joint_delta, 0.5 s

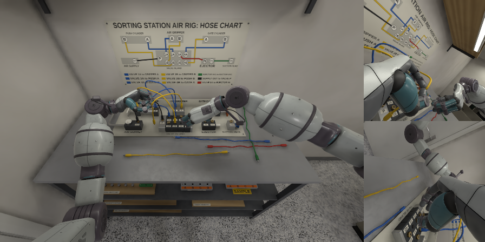R joints 63 50 -64 111 93 -48 -76, 617 -52 162, 49 28 -82, -38 92 9, 24, tips 22 35 153, 34 80 155, 9 80 155. L joints 30 13 8 92 94 -83 10, 650 138 237, -33 -92 -20, -91 37 -20, 0, tips 24 -47 134, 28 -65 136, 9 -56 78. Torso joints 563. Base. Head 0 45. Camera 115 -1 666, 71 0 -71, 0 -100 0

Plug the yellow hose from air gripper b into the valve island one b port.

R524411471515385490624500t500500500 L488500503514502500502500t504476485i505522484m500500500 B500500500
